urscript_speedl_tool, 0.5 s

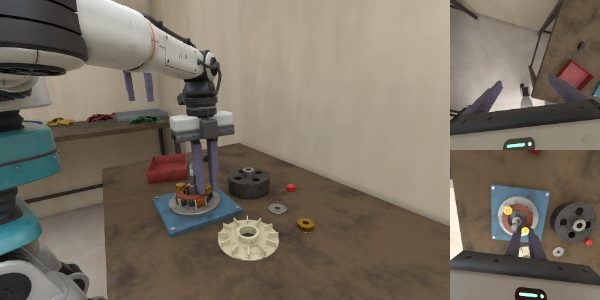R -52 231 483, 0 100 0, 90 0 44, 19. L -351 53 969, 0 100 0, 78 0 -63, 128. Base. Camera 292, -1 29 96, 100 5 0

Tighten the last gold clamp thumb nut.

speedl(in_tool([0.003, 0.007, 0.000, 0.00, 0.00, -1.79]), a=5) # right
rq_move(186) # right
speedl(in_tool([0.000, 0.000, 0.000, 0.00, 0.00, 0.00]), a=5) # left
rq_move(0) # left
set_base([0.000, 0.000, 0.000])
